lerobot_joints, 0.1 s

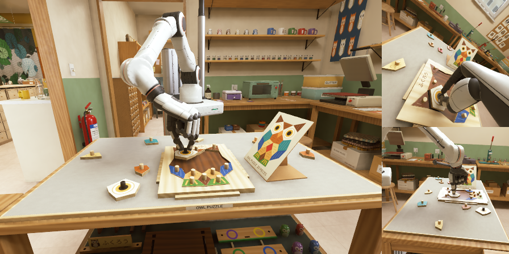R joints 44 46 82 21 80 -145, 585 -305 884, 4 4 -100, 56 83 6, 1, tips 22 48 176, 23 78 178, 9 63 91, -14 59 82, -31 59 74. Torso joints 545. Base. Camera 1107 -564 1119, -85 45 -27, 48 88 -1
{"j1.pos": 43.7, "j2.pos": 45.6, "j3.pos": 81.5, "j4.pos": 21.1, "j5.pos": 79.8, "j6.pos": -145.2, "grip.pos": 1, "thumb_x.pos": 21.5, "thumb_y.pos": 48.4, "thumb_z.pos": 176.1, "index_x.pos": 23.3, "index_y.pos": 78.1, "index_z.pos": 178.3, "middle_x.pos": 9.3, "middle_y.pos": 63.2, "middle_z.pos": 91.4, "ring_x.pos": -14.1, "ring_y.pos": 59.4, "ring_z.pos": 82.1, "little_x.pos": -30.7, "little_y.pos": 58.6, "little_z.pos": 74.0, "t1.pos": 544.7, "forward.pos": 0.0, "left.pos": 0.0, "turn_left.pos": 0.0}

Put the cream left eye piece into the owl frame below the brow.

{"j1.pos": 43.8, "j2.pos": 45.7, "j3.pos": 82.0, "j4.pos": 21.7, "j5.pos": 78.9, "j6.pos": -145.4, "grip.pos": 0, "thumb_x.pos": 22.2, "thumb_y.pos": 53.6, "thumb_z.pos": 174.7, "index_x.pos": 23.8, "index_y.pos": 72.8, "index_z.pos": 175.9, "middle_x.pos": 9.2, "middle_y.pos": 62.8, "middle_z.pos": 91.8, "ring_x.pos": -14.2, "ring_y.pos": 59.7, "ring_z.pos": 82.1, "little_x.pos": -29.7, "little_y.pos": 57.7, "little_z.pos": 74.7, "t1.pos": 544.7, "forward.pos": -0.1, "left.pos": 0.0, "turn_left.pos": 0.0}
